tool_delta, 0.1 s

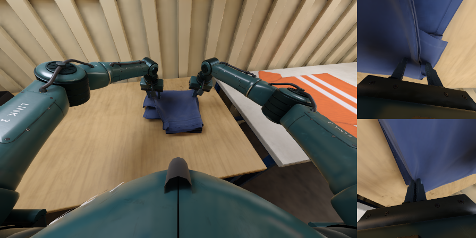R 92 419 562, -20 93 31, -98 -21 -2, 3. L -142 428 565, -8 95 29, -100 -9 1, 47. Base. Head 0 48. Camera 1288, 0 74 67, 100 0 0

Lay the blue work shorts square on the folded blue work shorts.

R500500500500500500497 L500494499497500500482 B500500500
